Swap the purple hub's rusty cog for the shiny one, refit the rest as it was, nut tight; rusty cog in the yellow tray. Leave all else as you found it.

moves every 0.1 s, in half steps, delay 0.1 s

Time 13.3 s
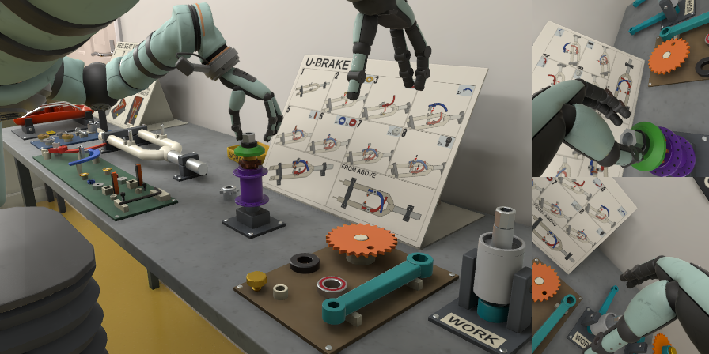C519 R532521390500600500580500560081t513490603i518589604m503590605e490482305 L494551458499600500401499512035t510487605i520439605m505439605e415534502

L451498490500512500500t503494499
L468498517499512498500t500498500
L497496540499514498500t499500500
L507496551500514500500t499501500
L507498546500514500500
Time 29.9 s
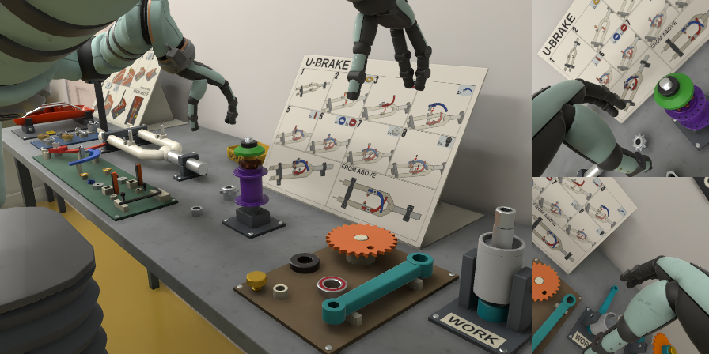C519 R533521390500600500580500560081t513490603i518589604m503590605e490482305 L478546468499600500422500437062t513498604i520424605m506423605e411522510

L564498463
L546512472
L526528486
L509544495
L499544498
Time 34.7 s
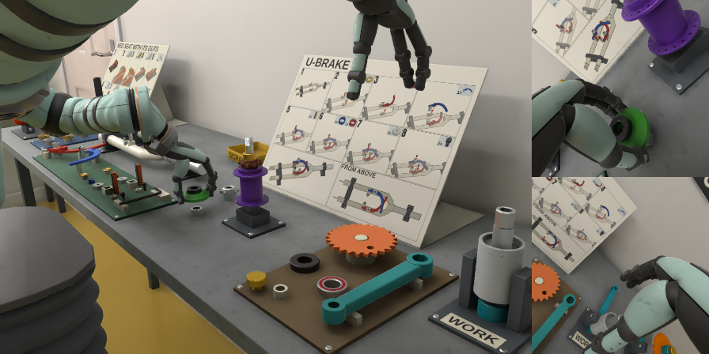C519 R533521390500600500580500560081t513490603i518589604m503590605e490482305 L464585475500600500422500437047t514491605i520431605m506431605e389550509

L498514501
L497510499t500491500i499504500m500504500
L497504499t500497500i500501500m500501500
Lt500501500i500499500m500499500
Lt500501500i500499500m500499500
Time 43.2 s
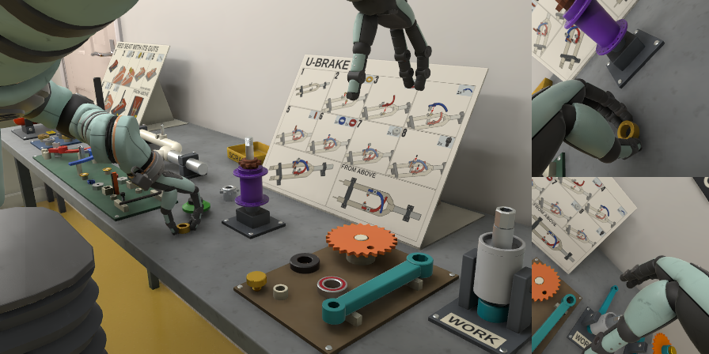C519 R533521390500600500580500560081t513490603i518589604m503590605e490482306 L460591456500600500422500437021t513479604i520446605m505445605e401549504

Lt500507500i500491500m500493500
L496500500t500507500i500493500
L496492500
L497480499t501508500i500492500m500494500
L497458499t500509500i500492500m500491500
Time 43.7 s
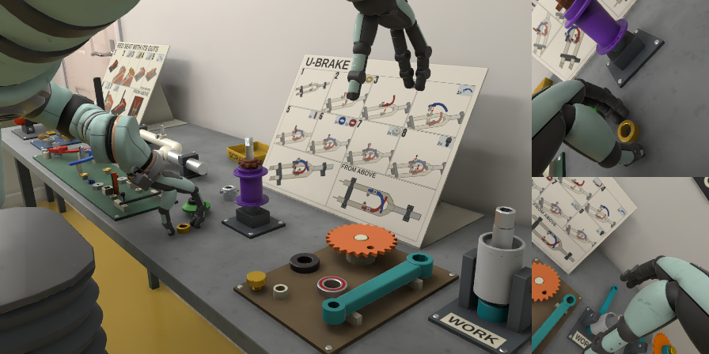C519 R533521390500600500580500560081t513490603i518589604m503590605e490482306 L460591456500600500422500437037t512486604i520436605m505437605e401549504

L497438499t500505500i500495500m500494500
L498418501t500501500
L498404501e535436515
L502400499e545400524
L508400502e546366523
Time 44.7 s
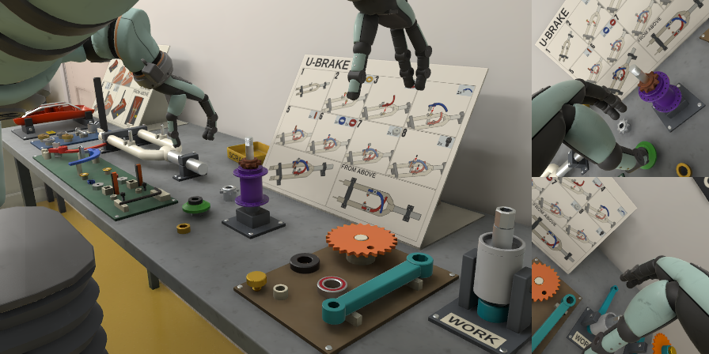C519 R533521390500600500580500560081t513490603i518589604m503590605e490482305 L470549457500600500427500432050t513492604i520429605m506429605e418510507

L585482513499470498500
L568498513499476498500
L549512510501482497500
L528530505
L510548501501498497500
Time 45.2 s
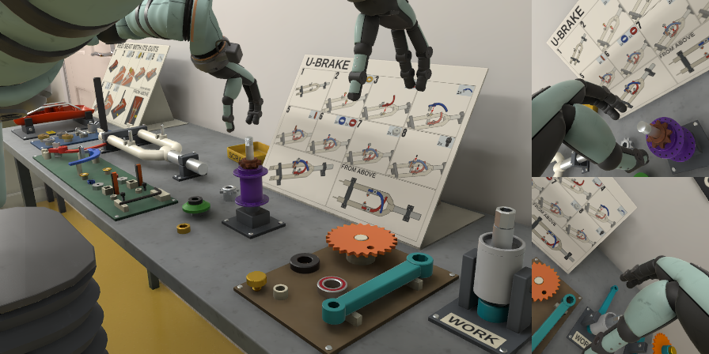C519 R533521390500600500580500560081t513490603i518589604m503590605e490482305 L490546460499600500446499416050t513492604i520429605m506429605e428503497

L501558502e501556497
L498554501e497554499
L496540500
L496524500t500496500i500504500m500502500
L497516499500500500500i500502500m500501500
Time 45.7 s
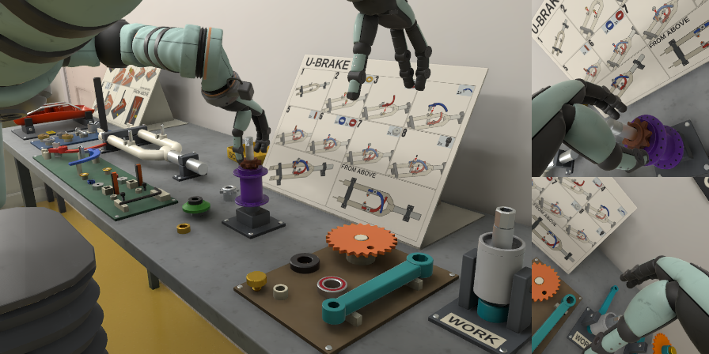C519 R533521390500600500580500560081t513490603i518589604m503590605e490482305 L492560460500600500447500415050t513492604i520429605m506429605e428514496

L497512499t500492500i500504500m500503500
L496506500t500499500i500500501m500500501
Lt500496500i500503500m500502500
Lt500502500i500501500m500502500
L497498499t500499500i500502500m500503500
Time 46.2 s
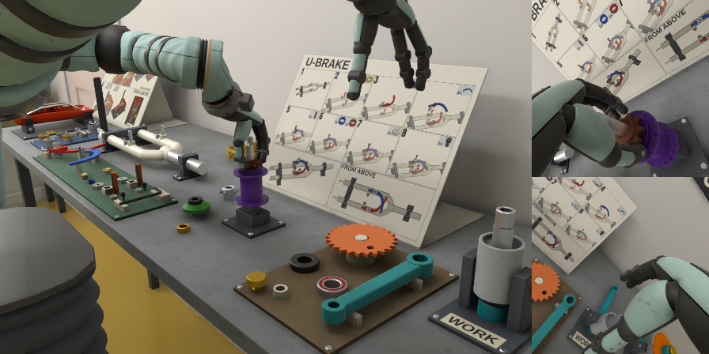C519 R533521390500600500580500560081t513490603i518589604m503590605e490482305 L492563460500600500447500415041t513486604i520433605m505432605e428516496

Lt500496500i500505500m500505500
Lm500505500
Li500505500m500505500
Lt500501500i501500500m500501500
Lt500496500i500501500m500502500
Lt500490499i500503500m500504499
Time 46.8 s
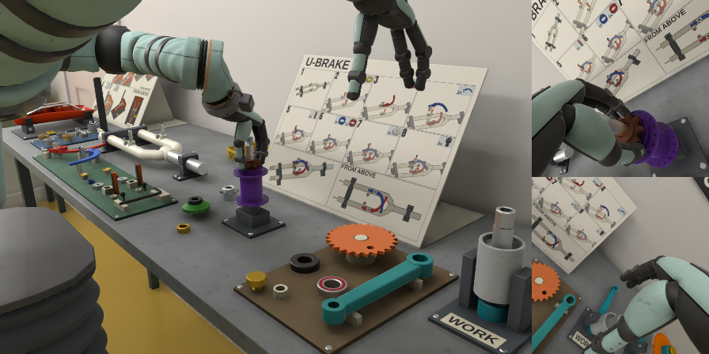C519 R533521390500600500580500560081t513490603i518589604m503590605e490482305 L492563460500600500447500415036t513485604i520438605m505437606e428516495

Lt501487498i499506499m500505498
hold
L496490502t501487497i499507498m500507498
L496480502i499507499
L497466499
L497456499
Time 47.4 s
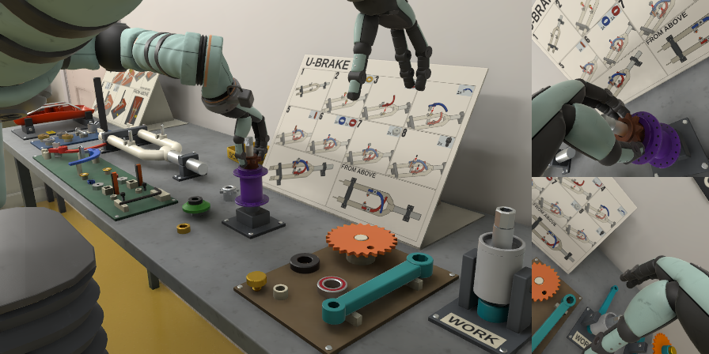C519 R533521390500600500580500560081t513490603i518589604m503590605e490482305 L492561460500600500447500415033t513483604i520439605m505437605e428515496

L496452502
L496450502
L497450499e502474499
L497454499
L496464502
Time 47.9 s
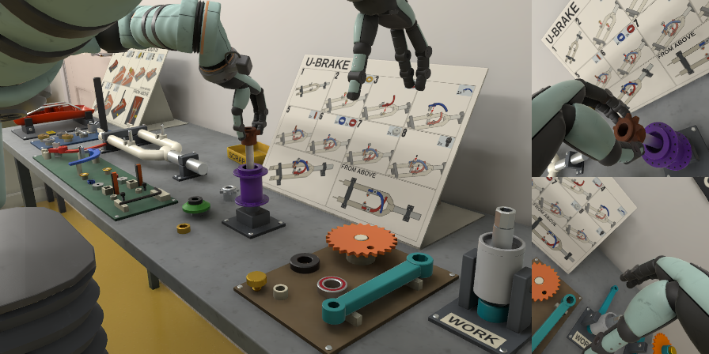C519 R533521390500600500580500560081t513490603i518589604m503590605e490482305 L492549460500600500447500415033t513483604i520439605m505438605e429506496

L496474502
L497486499
hold
hold
hold
L497496511
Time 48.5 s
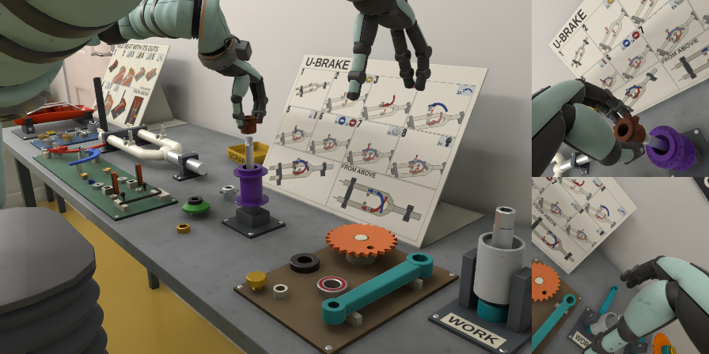C519 R533521390500600500580500560081t513490603i518589604m503590605e490482305 L492545460500600500447500415033t513483604i520439605m505438605e429502496

L495496523
L494496544500502500500
L495496562500504500500
L494498581500506500500e460538540
L494498594500506500500
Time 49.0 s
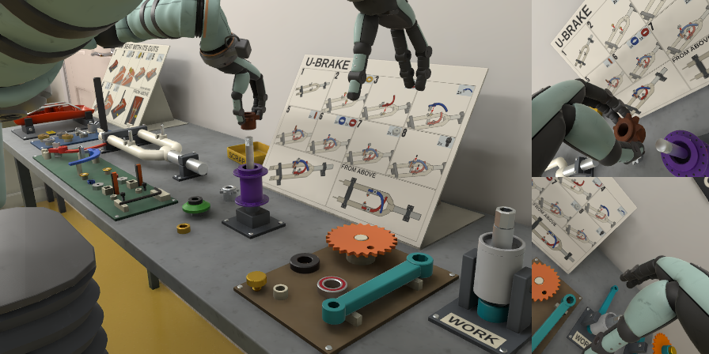C519 R533521390500600500580500560081t513490603i518589604m503590605e490482305 L491545469500600500446500416033t513483604i520439605m505438605e424505501

L494498601502506499500
L495496603502506499500
L495496603499506498500
L494496601500506500500
L494496601502506499500
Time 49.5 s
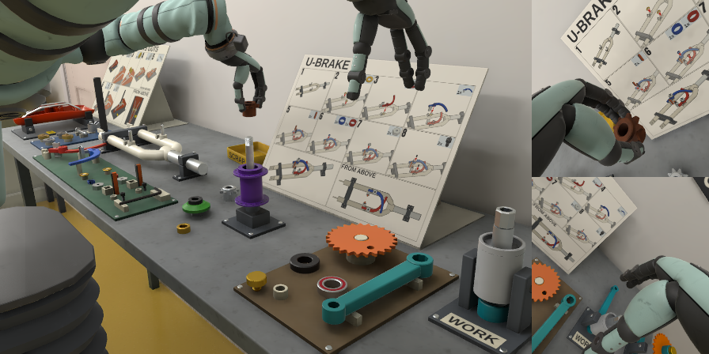C519 R533521390500600500580500560081t513490603i518589604m503590605e490482305 L491545497500600499441499419033t513483604i520439605m505437605e411513512

L494496601502506499500
L495498603502506499500t499487498
L495498603502506499500
L494498601502506499500
L494498601499506498500
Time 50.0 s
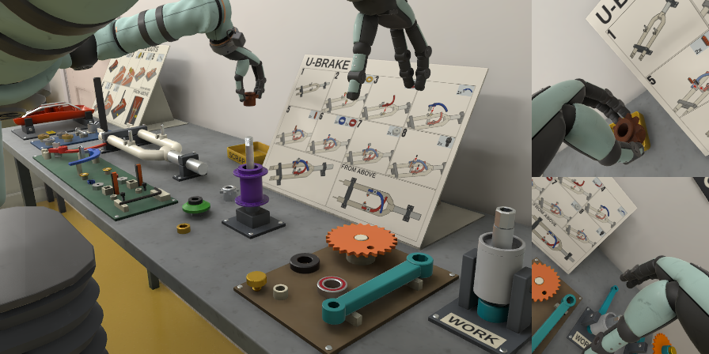C519 R533521390500600500580500560081t513490603i518589604m503590605e490482305 L490545525500600500436500423033t512483604i520439605m505437605e402516517

L494508599499508498500
L495522596502510499500t502487497i500506499
L497542586502512499500
L496560573502514499500
L497576554502516499500
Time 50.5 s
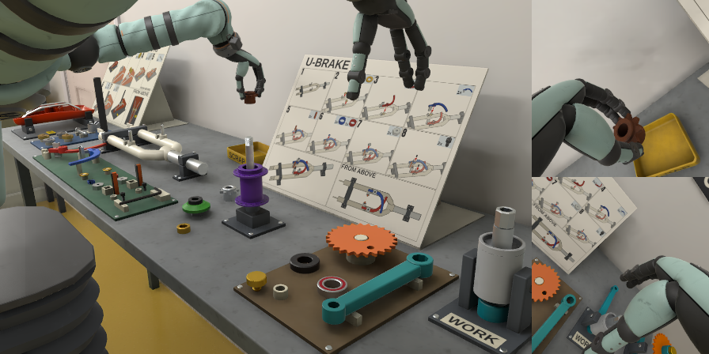C519 R533521390500600500580500560081t513490603i518589604m503590605e490482305 L490551552500600499430499429033t512483604i521439606m506437605e402517517

L499588535502516499500
L500594516502516499500
L499594503501516497500
L498580496499512498500
L497562495500508500500
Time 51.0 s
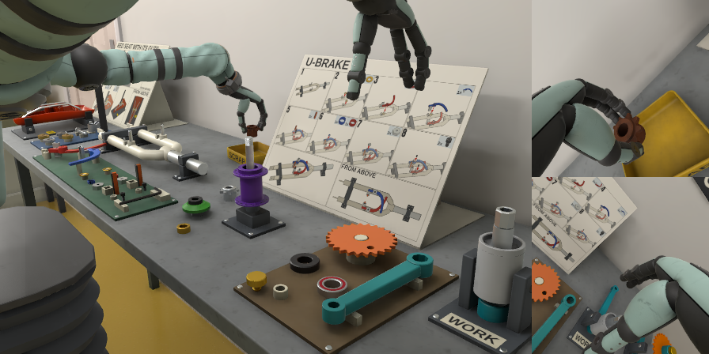C519 R533521390500600500580500560081t513490603i518589604m503590605e490482305 L490575562500600500420500440032t512483604i521439606m506437605e406527512

L497540495502506499500
L498522496500504500500t502490498i499505499m500505499
L498512496t501497500i500502500m500502500
L497510495t500501500i500499500m500499500
L496504497t499501500i500499500m500499500
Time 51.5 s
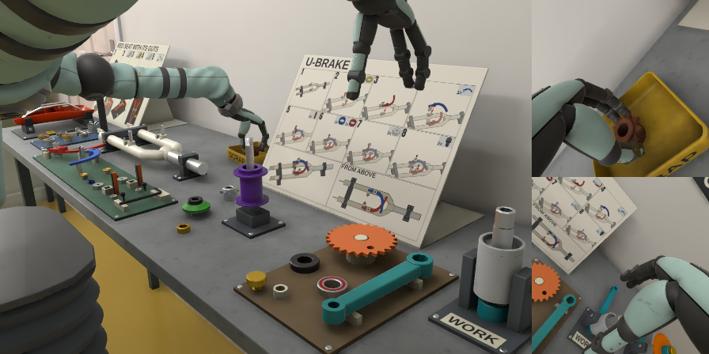C519 R533521390500600500580500560081t513490603i518589604m503590605e490482305 L490587561500600500417500444033t513484604i521439606m506437605e410530508

Lt499501500i500498500m500498500
Lt500502500i500497500m500497500
Lt500505500i500493500m500494500
Lt500506500i500492500m500494500
Li499495500
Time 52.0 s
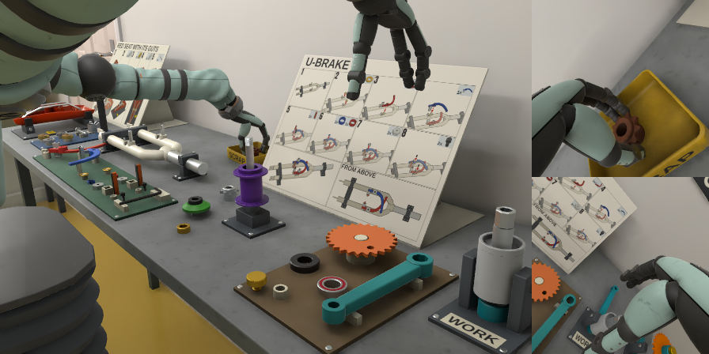C519 R533521390500600500580500560081t513490603i518589604m503590605e490482305 L490588561500600500417500444041t512487605i521435606m506433605e411530507

Lm500497500
hold
L495496496
L494496494
hold
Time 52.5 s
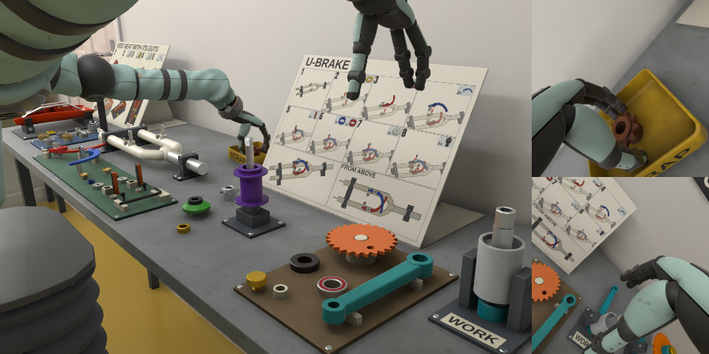C519 R533521390500600500580500560081t513490603i518589604m503590605e490482305 L490588561500600500417500444050t512492605i520430606m506429605e411530508

hold
Lm500501500
hold
L496490497
L496482497
L496466497
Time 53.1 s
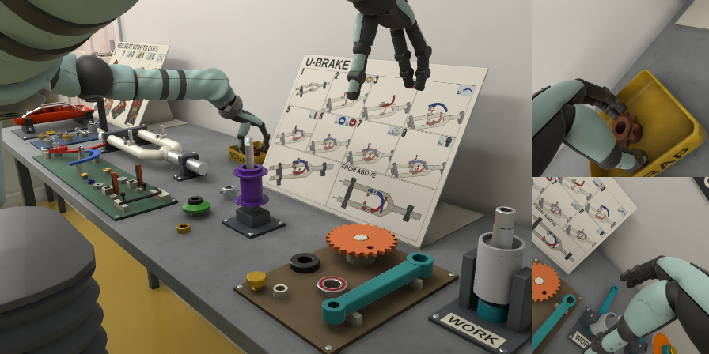C519 R533521390500600500580500560081t513490603i518589604m503590605e490482305 L490587561500600500417500444050t512492605i520430606m506429605e410531508

L496448497
L495428498
L495414496
L495416487
L492430473e475476521
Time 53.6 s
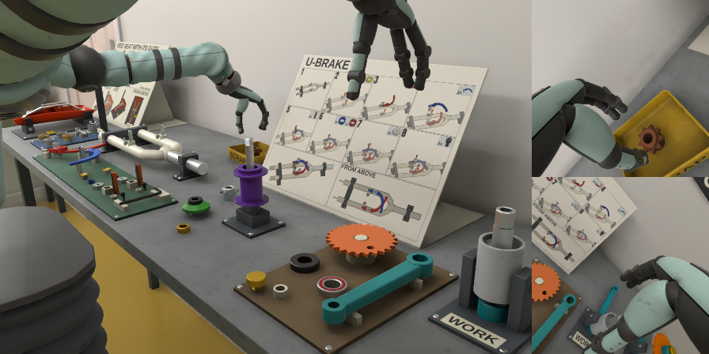C519 R533521390500600500580500560081t513490603i518589604m503590605e490482305 L490570560500600500417500444050t512492605i520430606m506430605e405526513

L489452451500498500500
L487474430500496500500
L485488413499496498500
L481496403497496499500
L481498399498494501500
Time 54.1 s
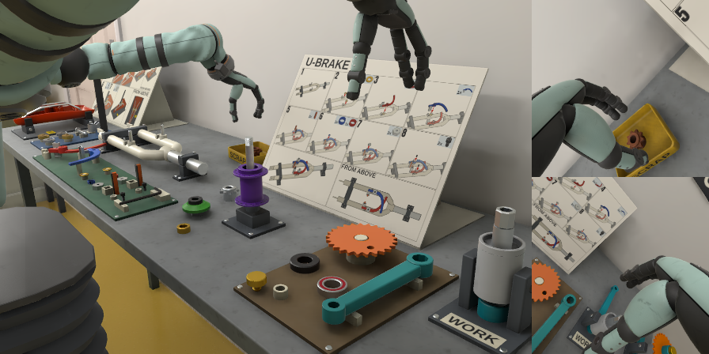C519 R533521390500600500580500560081t513490603i518589604m503590605e490482305 L487561543501600501419501442050t512492605i520430606m506430605e395524518

L483498398498494501500
L483500398498496501500
L483500398498496501500
L483500398498494501500
L484498399498494501500
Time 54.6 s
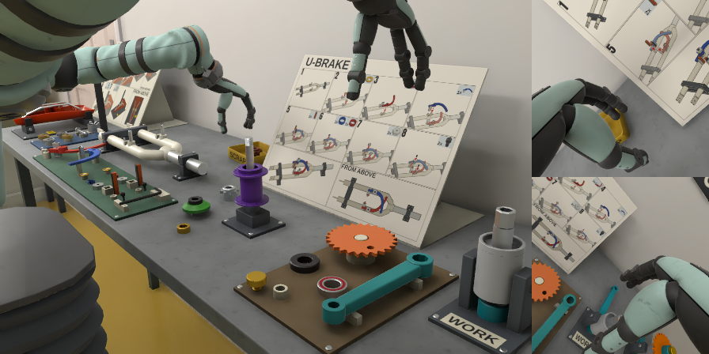C519 R533521390500600500580500560081t513490603i518589604m503590605e490482305 L482561516501600501422501438050t512492605i520430606m506430605e391527519

L485504406498496501500
L487514418498496501500
L490532439
L493554463
L495566482
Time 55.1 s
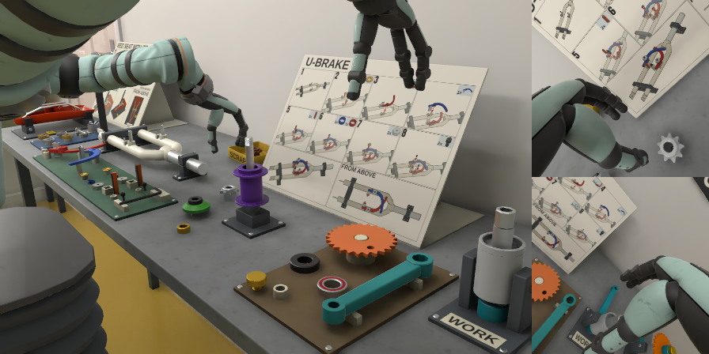C519 R533521390500600500580500560081t513490603i518589604m503590605e490482305 L479567495500600500424501435050t512492605i520430606m506430605e396530517

L494566494
L495552498e495524491
L497534499e498512496
L497516499
L497504499
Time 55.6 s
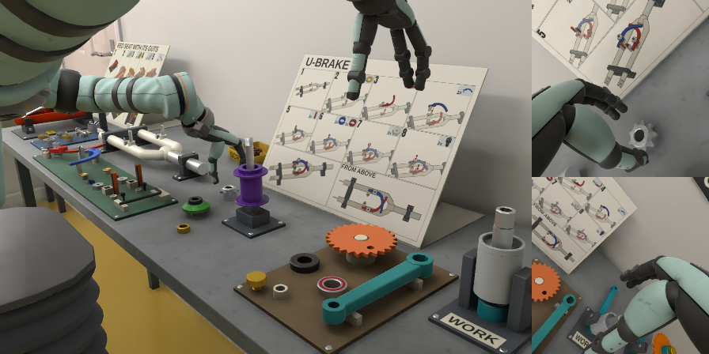C519 R533521390500600500580500560081t513490603i518589604m503590605e490482305 L478581493500600500424500435050t512492605i520430606m506430605e395538514

hold
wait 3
L499498503
hold
hold
hold
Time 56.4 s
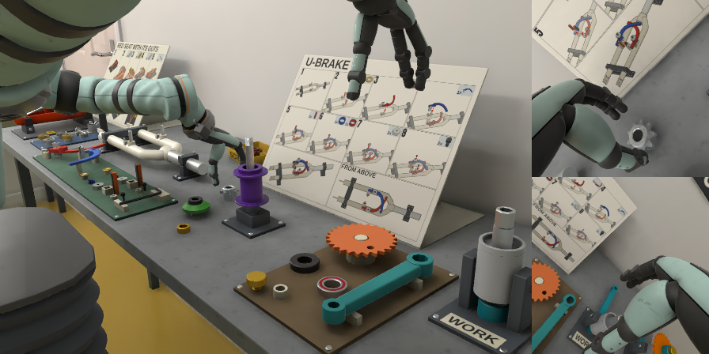C519 R533521390500600500580500560081t513490603i518589604m503590605e490482305 L479582493500600500424500435050t512492605i520430606m506430605e394538514

L497504499
L497514499
L497520499
L497520499t501497500i500502500m500503500
L498518501i500501500m500501500
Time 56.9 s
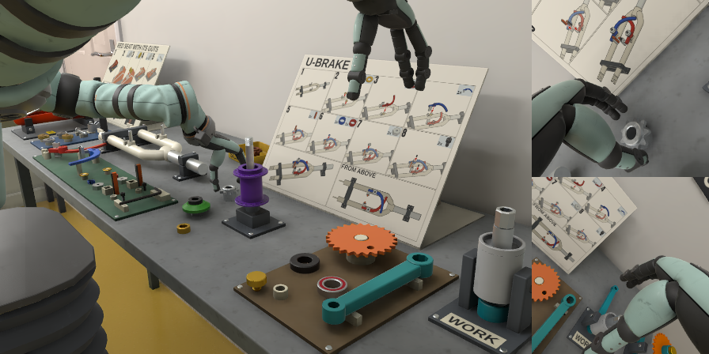C519 R533521390500600500580500560081t513490603i518589604m503590605e490482305 L479585493500600500424500435050t512492605i520430606m506430605e394540513

L498514501t501493500i500503500m500503500
L497506499t500500499i500499500m500501500
Lt500496500i500502500m500503500
Lt500501500m500501500
Lt500498501m500503500
Lt500496500i500505500m500505500
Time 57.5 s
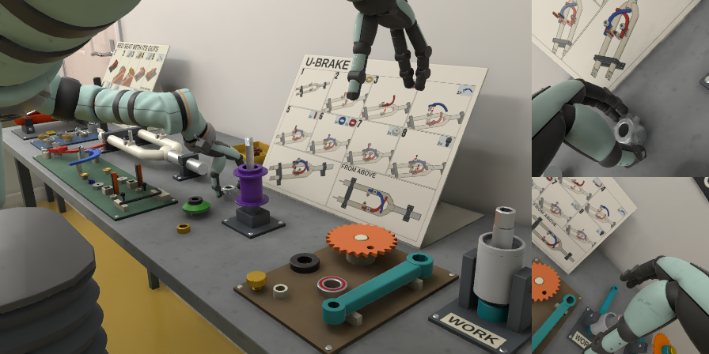C519 R533521390500600500580500560081t513490603i518589604m503590605e490482305 L479588493500600500424500435041t513487604i520432606m506433605e394542512

Li500505500m500505500
Lt500499500i500506500m500505500
Lt500501500i500506500m500501500
Li500507500
Lt500494499i500502499m500502499
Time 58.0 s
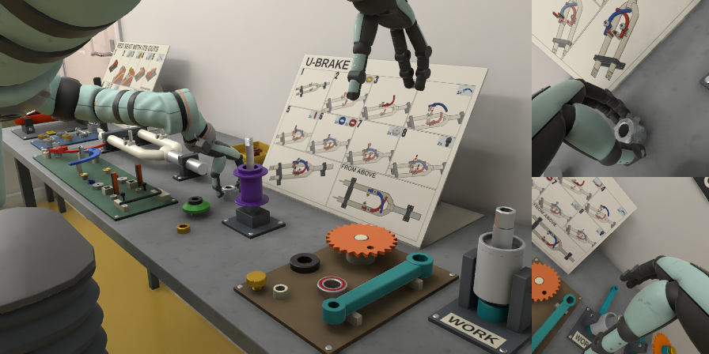C519 R533521390500600500580500560081t513490603i518589604m503590605e490482305 L479588493500600500424500435035t513486605i520439606m506438606e394542512

Lt501488498i499502498m500505498
L497496499t501490499i499501499m500504499
L497488499i499503499
L498480501t500491499i500504500m500504499
L498476501
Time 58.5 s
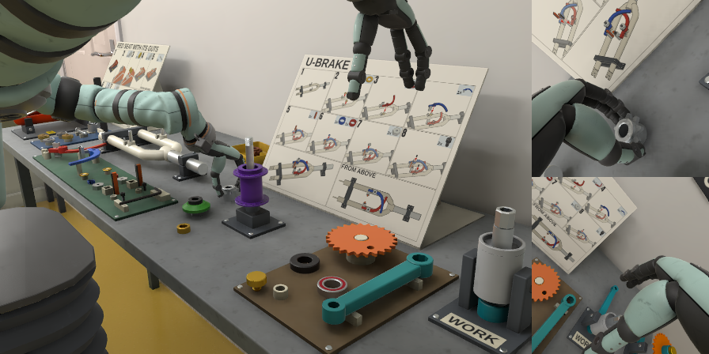C519 R533521390500600500580500560081t513490603i518589604m503590605e490482305 L479588493500600500424500435034t513485605i520439605m506438605e394541513

L497472499
L497458499t500490498i499505499m500505498
L498440501t501489498i499506499m500506498
L499418498500502500500t501488498
L500402496
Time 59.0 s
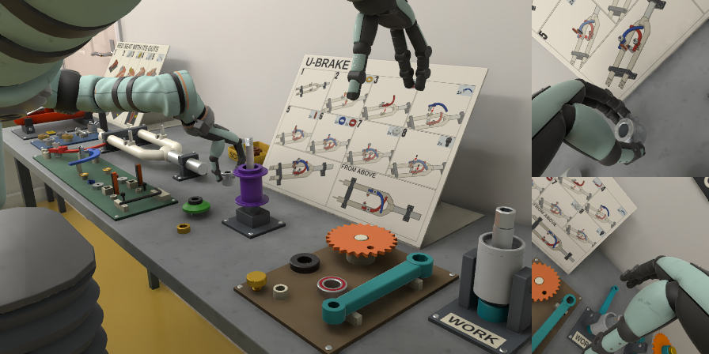C519 R533521390500600500580500560081t513490603i518589604m503590605e490482305 L479578493500600500424500435033t513484605i520439606m506438605e395537514

L503396485500502500500
L509396470500504500500
L519408451500504500500
L526424431501504502500
L531446415501504502500
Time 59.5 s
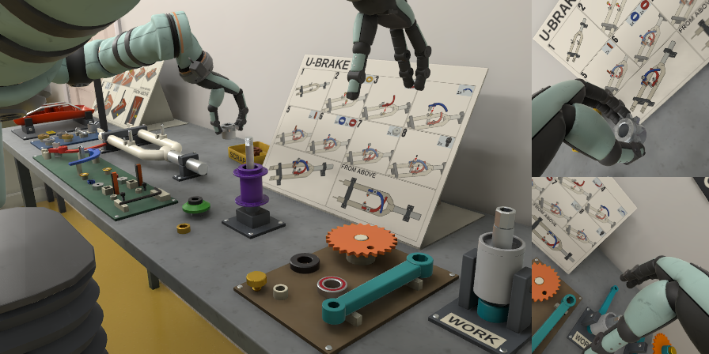C519 R533521390500600500580500560081t513490603i518589604m503590605e490482305 L481552487501600500422500437033t513484605i520439606m506438605e403523515

L534466408500504500500
L531482415
L525492429499502498500
L514498451
L507498471
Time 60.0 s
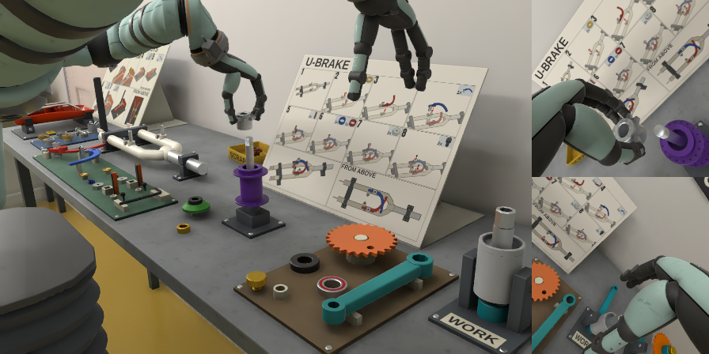C519 R533521390500600500580500560081t513490603i518589604m503590605e490482305 L490544464500600501420500439033t513484605i520439606m506438605e421513504

L502498487
L498496496
hold
hold
L496504500
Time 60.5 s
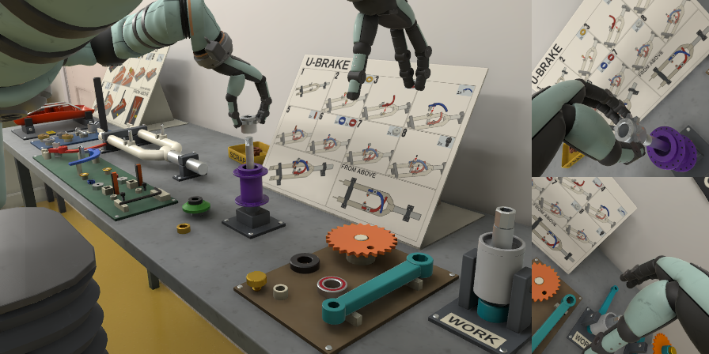C519 R533521390500600500580500560081t513490603i518589604m503590605e490482305 L492544460500600500420500440033t513484605i520439606m506438605e424513501

L496510500
L496512500
L496514502
L498520501
L497526499
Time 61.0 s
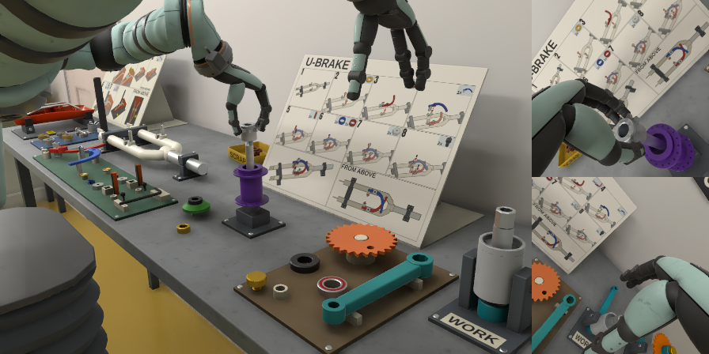C519 R533521390500600500580500560081t513490603i518589604m503590605e490482305 L492549460500600500420500440033t513484605i520439606m506438605e423515502

L496534500
L496540500
L498534501
L497526499
L496518500
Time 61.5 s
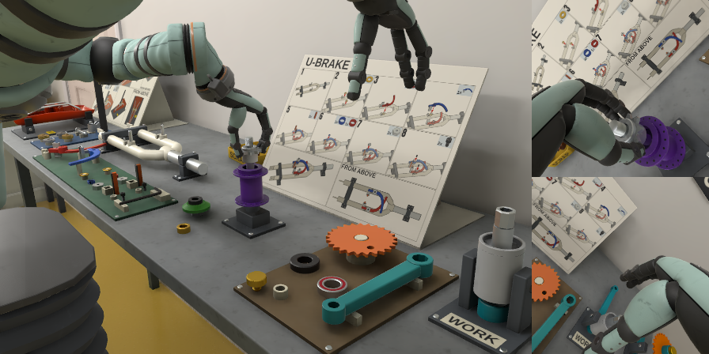C519 R533521390500600500580500560081t513490603i518589604m503590605e490482305 L492558460500600500420500440033t513484605i520440606m506438605e422522501

L497516499t501490498i499504499m500504499
L497514499t500497500i500502500m500502500
L498512501t500501500i500499500m500499500
Lt500501500i500499500m500499500
Lt500502500i500498500m500498500
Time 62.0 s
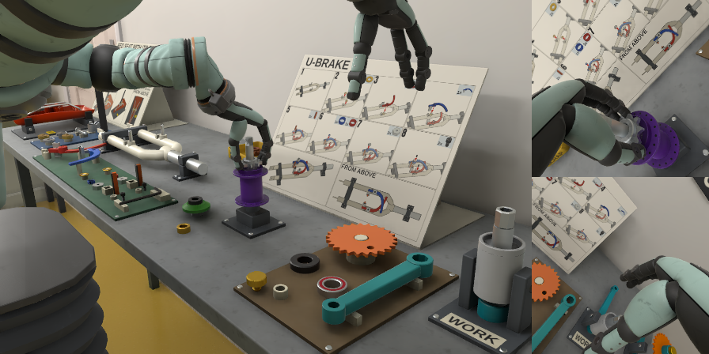C519 R533521390500600500580500560081t513490603i518589604m503590605e490482305 L492563460500600500420500440035t513486605i520438606m506437605e421525501

Lt500502500i500497500m500497500
Lt500505500i500493500m500494500
Lt500505500i500492500m500494500
hold
hold
L496486500m500499500
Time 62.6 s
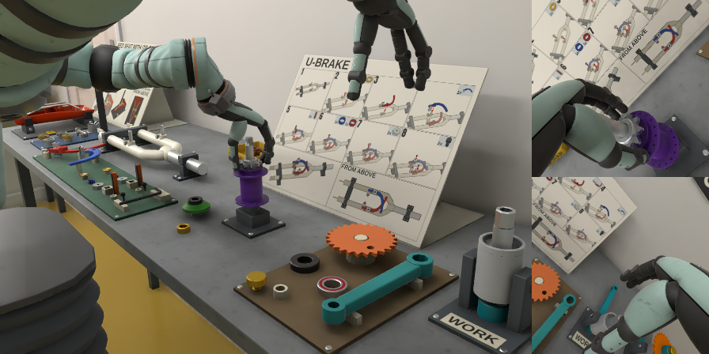C519 R533521390500600500580500560081t513490603i518589604m503590605e490482305 L492563460500600500420500440048t513491605i520430606m506431605e421525501

L496474500
L497456499
L497440499e507470501
L494434501e505466502
L488436500t500498500i500502500m500503500
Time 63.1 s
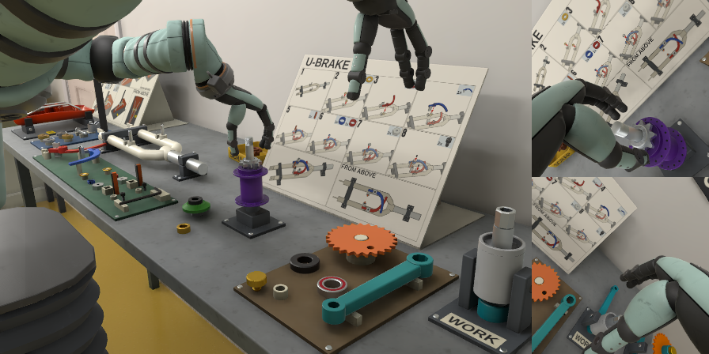C519 R533521390500600500580500560081t513490603i518589604m503590605e490482305 L492555460500600500420500440050t513492605i520429606m506430605e422520501

L473454496t500495500i500507500m500505500
L453474494i500510500m500505500
L429494491t500496500i500505500m500505500
L410510490t500496500i500504500m500505500
L406530490499498503500t500496500
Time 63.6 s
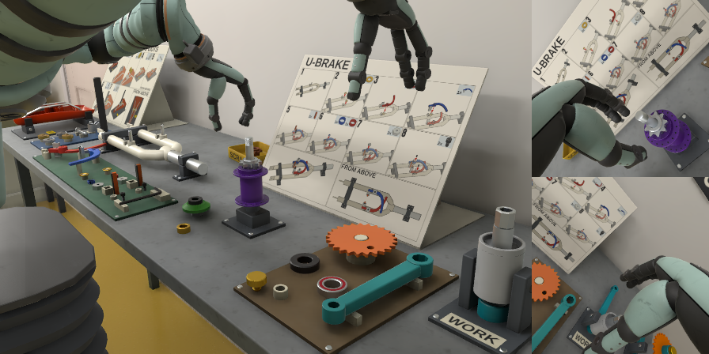C519 R533521390500600500580500560081t513490603i518589604m503590605e490482305 L482545459501600500420501440039t513488605i520437606m506435605e420511505

L412552489t500496500e474516519
L431572490501498502500t500496499i500503499m500502499e481546511
L451590493t500498500i500500499m499500500e481568503
L470598496498498501500i500499500e479584495
L485598497498498501500m500499500
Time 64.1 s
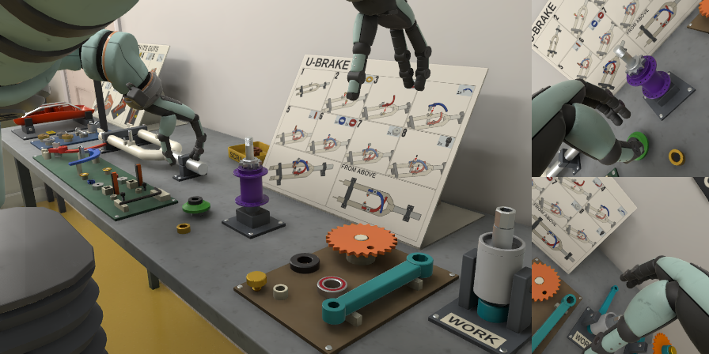C519 R533521390500600500580500560081t513490603i518589604m503590605e490482305 L462562457500600501421501439030t513482604i520440605m505439605e413519510

L493588499
L496572500
L496548500
L497528499
L497512499
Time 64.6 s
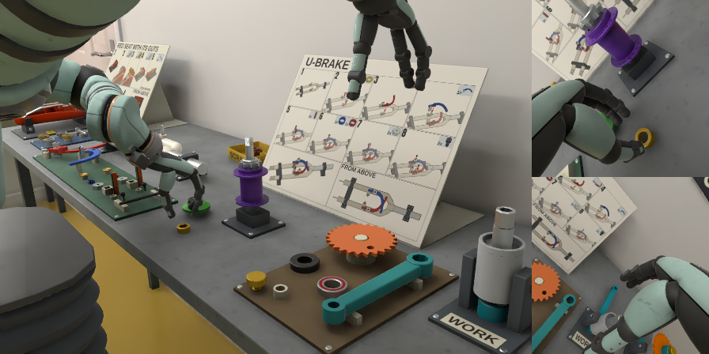C519 R533521390500600500580500560081t513490603i518589604m503590605e490482305 L460584456500600500422500438031t513482605i520439605m505438605e407536508

hold
hold
hold
L498502501
L498510501
L497516499
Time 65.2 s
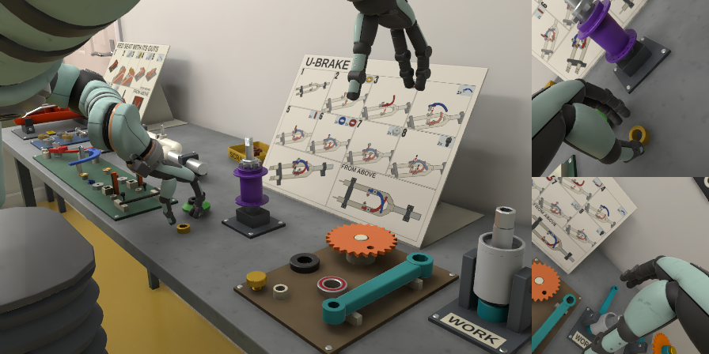C519 R533521390500600500580500560081t513490603i518589604m503590605e490482305 L460586456500600500422500438031t513482605i520439605m505438605e407538508

L497518499t500496500i500503500m500502501
L497514499i500504500m500504501
L497510499t500498500i500502500m500501500
L498504501t500493499i500504499m500503499
Lt499499500i500501500m500502500
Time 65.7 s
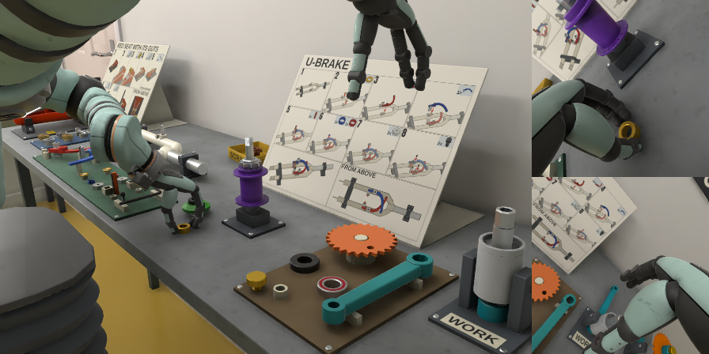C519 R533521390500600500580500560081t513490603i518589604m503590605e490482305 L460591456500600500422500438025t513479605i520442605m505441605e406540507

hold
Lt500499500i500502500m500502500
Lt500496500i500505500m500505500
Li500505500m500505500
Lt500501500i500505500m500500499
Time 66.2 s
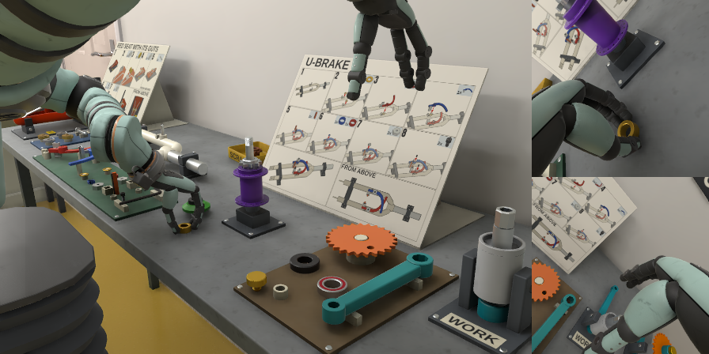C519 R533521390500600500580500560081t513490603i518589604m503590605e490482305 L461591456500600500422500438019t513477605i520446605m505444606e406541507

Lt500496499i499501500m500502499
Lt501491497i499502499m500504498
Lt501489497
L497490499i500503499
L497480499i500504499m500505499
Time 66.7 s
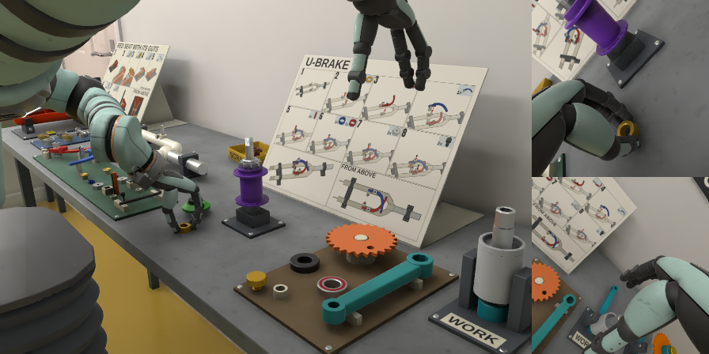C519 R533521390500600500580500560081t513490603i518589604m503590605e490482305 L460591456500600500422500438018t513475604i520446605m505445605e406541507

L498478501
L498476501
L496464500
L496448500
L498426501
